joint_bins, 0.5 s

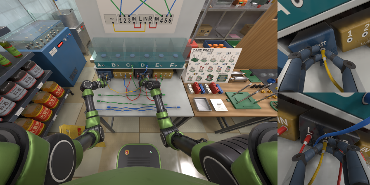R joints -14 14 97 30 -61 53, 724 -39 876, 93 2 -37, 17 -91 38, 8, tips 0 -10 145, 12 20 146, -12 10 145. L joints 20 16 92 55 -80 21, 726 302 877, 95 -8 -30, -20 -90 -39, 8, tips 0 11 145, 12 -19 147, -12 -10 145. Torso joints 508. Base. Head 0 55. Camera 102 1 1503, 58 0 -82, 0 -100 0

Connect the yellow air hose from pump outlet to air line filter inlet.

133 124 131 146 134 129 0 128 128 128 128 128 128 128 128 128 133 127 126 146 126 131 0 128 128 128 128 128 128 128 128 128 128 128 128 128 128 128
